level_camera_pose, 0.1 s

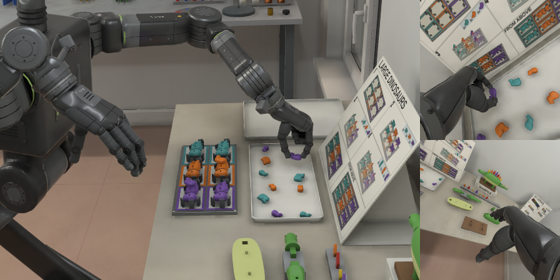R -193 515 945, 0 100 0, 97 0 -25, 96, tips 15 -12 123, 21 106 124, 4 106 125, -13 107 122, -28 104 102. L 187 784 1438, 0 100 0, -100 0 6, 13, tips 15 -27 124, 15 -65 126, 6 -44 71, -9 -41 63, -22 -39 57. Base. Camera 827, -2 46 89, 100 4 0
R452629486500600500597500475096t500500500i500500500m500500500r500500500l500500500 L547696610500600500400500506013t500500500i500500500m500500500r500500500l500500500 B500500500

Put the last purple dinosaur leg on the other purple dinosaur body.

L545695608500600500400500507000t501497500i500503499r500500501l501500500
